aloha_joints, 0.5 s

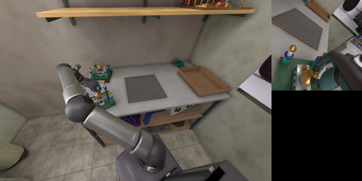R joints -43 59 -51 44 8 110 119, 593 151 969, 0 -4 -100, -41 -91 3, 16, tips 16 30 124, 23 61 125, 7 61 125, -10 43 56, -22 42 50. Torso joints 577. Base. Camera 15 117 1466, 62 -34 -71, -47 -88 0
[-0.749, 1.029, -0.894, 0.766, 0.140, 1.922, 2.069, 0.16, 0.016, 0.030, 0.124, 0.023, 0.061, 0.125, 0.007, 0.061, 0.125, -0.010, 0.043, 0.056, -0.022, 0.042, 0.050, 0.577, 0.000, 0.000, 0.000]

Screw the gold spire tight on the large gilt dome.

[-0.749, 1.030, -0.894, 0.763, 0.140, 1.925, 2.070, 0.33, 0.016, 0.023, 0.124, 0.023, 0.070, 0.125, 0.006, 0.069, 0.125, -0.010, 0.041, 0.060, -0.021, 0.039, 0.056, 0.577, 0.000, 0.000, 0.000]
